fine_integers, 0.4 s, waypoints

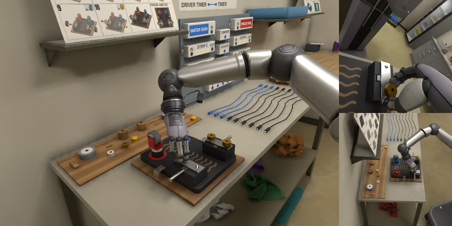R 448 -224 76, 1 -1 -100, -49 87 -1, 29, tips 13 18 104, 20 60 105, 6 60 105, -8 34 55. Base. Camera 247 249 426, 40 -82 -40, -91 -42 -5
44793,-22356,7630,-7953,30337,-188,2918,1285,1839,10425,2012,6023,10544,555,6011,10455,-813,3394,5525,0,0,0

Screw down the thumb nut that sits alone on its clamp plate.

44956,-22176,7487,-19854,24329,34,2183,1294,2432,10425,2013,6105,10542,546,5594,10554,-812,3369,5507,-17,0,-1
